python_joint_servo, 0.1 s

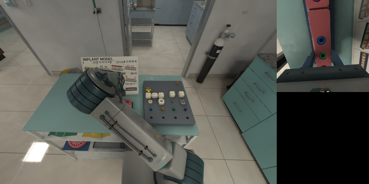R joints -66 50 -48 102 48 51 87, 499 269 74, -1 0 -100, 100 -5 -1, 50. Torso joints 587. Base. Camera 2 149 736, 66 -1 -75, -2 -100 0
arm.servo_j([-1.145, 0.880, -0.846, 1.785, 0.836, 0.892, 1.527])
arm.gripper.move(0.050)
torso.move(0.587)
base.move(0.000, 0.000, 0.000)

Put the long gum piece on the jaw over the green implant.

arm.servo_j([-1.144, 0.881, -0.844, 1.785, 0.838, 0.891, 1.527])
arm.gripper.move(0.062)
